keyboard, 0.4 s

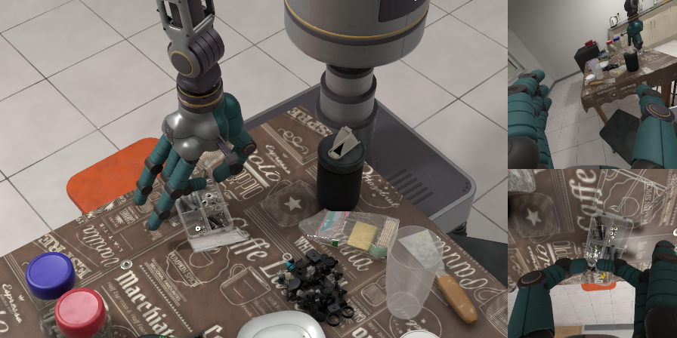R -108 1276 1150, 1 100 1, -86 2 -50, 16, tips 0 -24 208, 37 145 222, 0 20 210, -37 139 225. L 703 1050 1247, -79 13 -61, -51 42 75, 202, tips 0 120 232, 37 -117 234, 0 -117 234, -37 -117 234. Camera 2090, -1 73 68, 100 1 0

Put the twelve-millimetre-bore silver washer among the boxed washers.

R> a1 f10 x15 L> d1
